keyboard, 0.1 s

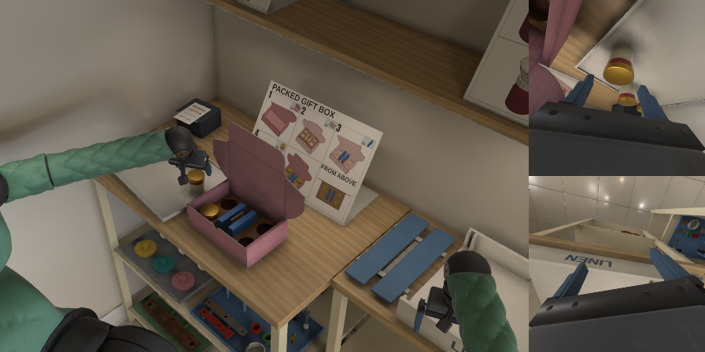R 400 1089 743, 0 100 0, -94 0 35, 110. L -209 1136 1366, 12 87 48, -97 -1 25, 78. Base. Camera 1225, 0 65 76, 100 0 0

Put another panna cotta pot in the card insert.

L> f6
